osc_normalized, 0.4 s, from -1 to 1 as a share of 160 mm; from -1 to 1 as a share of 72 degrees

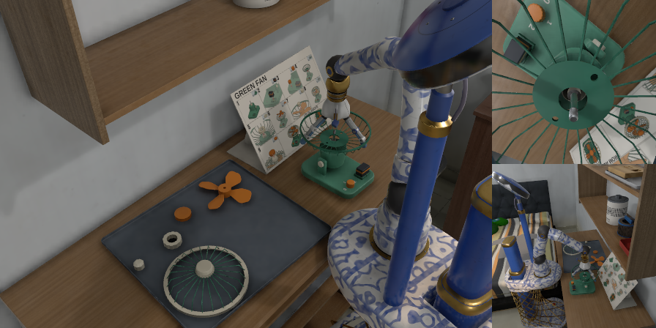R 451 -114 152, -1 -1 -100, 96 28 -1, 142, tips 0 -106 130, 94 56 130, -94 54 130. Base. Camera -499 849 1190, 64 -41 -65, -58 -82 -4

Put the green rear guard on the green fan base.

[0.009, 0.016, -0.082, 0.000, 0.000, 0.000, -1.00, 0.000, 0.000, 0.000, 0.000, 0.000, 0.000, 0.000, 0.000, 0.000, 0.000, 0.000, 0.000]
